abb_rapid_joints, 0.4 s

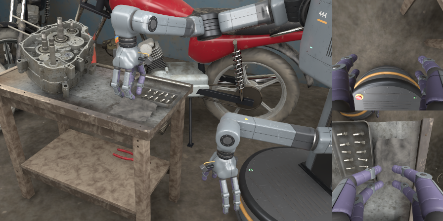R joints 63 36 -54 85 66 -106 -6, 726 -243 719, 0 -1 -100, 71 70 0, 25, tips 22 -24 175, 22 20 175, -22 21 175, -22 -21 174. L joints -6 -6 -33 95 -8 -93 123, 452 5 375, 0 0 -100, 0 -100 0, 151, tips 22 88 176, 22 -88 176, -22 -88 176, -22 88 176. Torso joints 386. Camera 943 741 1248, -29 -80 -52, -94 33 2
T_ROB_R: MoveAbsJ [63.2,36.3,-53.9,85.2,65.9,-106.4,-6.2], vmax, fine, tool0;
T_ROB_R: g_MoveTo 25.2;
T_ROB_R: Set_thumb [22.4,-24.0,175.1];
T_ROB_R: Set_index [22.1,20.4,174.6];
T_ROB_R: Set_middle [-22.1,20.8,174.6];
T_ROB_R: Set_ring [-22.1,-21.0,174.3];
T_ROB_L: MoveAbsJ [-6.0,-5.9,-33.5,95.2,-8.3,-93.5,122.6], vmax, fine, tool0;
T_ROB_L: g_MoveTo 151.3;
T_ROB_L: Set_thumb [22.1,87.6,175.9];
T_ROB_L: Set_index [22.1,-87.7,175.8];
T_ROB_L: Set_middle [-22.1,-87.7,175.8];
T_ROB_L: Set_ring [-22.1,87.7,175.8];
Set_torso [386.0];

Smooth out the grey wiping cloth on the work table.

T_ROB_R: MoveAbsJ [62.3,33.7,-54.7,85.7,64.9,-105.8,-3.5], vmax, fine, tool0;
T_ROB_R: g_MoveTo 24.7;
T_ROB_R: Set_thumb [22.2,-22.7,176.0];
T_ROB_R: Set_index [22.1,23.1,176.0];
T_ROB_R: Set_middle [-22.1,22.4,176.0];
T_ROB_R: Set_ring [-22.1,-22.8,175.5];
